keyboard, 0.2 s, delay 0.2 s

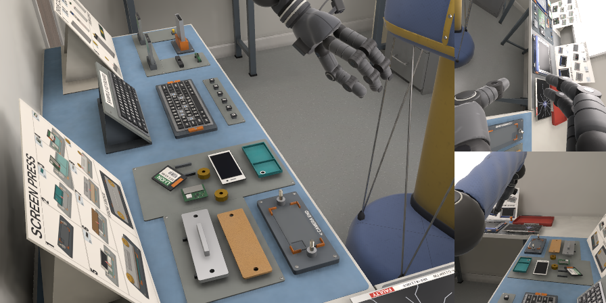R 238 443 840, 69 62 -38, 17 -64 -75, 70, tips 0 -53 177, 15 39 178, -15 39 178. Camera 703, -4 57 82, 100 7 0

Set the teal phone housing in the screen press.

> a20 f14 w10 k3 q5 j11 x25 thumb 0 6 0 index 0 -4 0 middle 0 -4 0
